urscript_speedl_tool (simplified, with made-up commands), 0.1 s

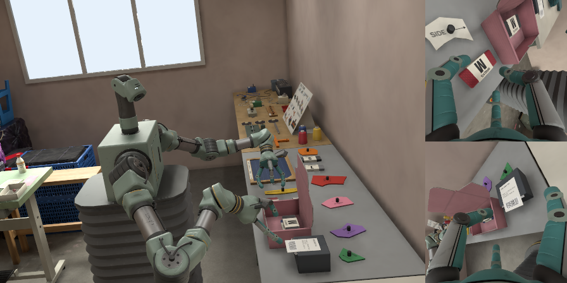R 124 723 1261, 74 57 35, -52 82 -25, 117, tips 0 -15 146, 80 46 142, -80 47 142. L 183 826 1765, 1 65 -76, 1 -76 -64, 68, tips 0 15 146, 50 -29 148, -46 -26 146. Base. Camera 934, -3 32 95, 99 11 0

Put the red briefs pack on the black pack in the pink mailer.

right: speedl(in_tool([0.000, 0.000, 0.000, 0.00, 0.00, 0.00]), a=5)
right: rq_move(46)
right: set_thumb([0.000, 0.000, 0.000])
right: set_index([0.000, 0.000, 0.000])
right: set_middle([0.000, 0.000, 0.000])
left: speedl(in_tool([-0.003, -0.050, 0.150, -0.03, -0.03, 0.04]), a=5)
left: rq_move(136)
left: set_thumb([0.000, 0.000, 0.000])
left: set_index([0.000, 0.000, 0.000])
left: set_middle([0.000, 0.000, 0.000])
set_base([0.000, 0.000, 0.00])
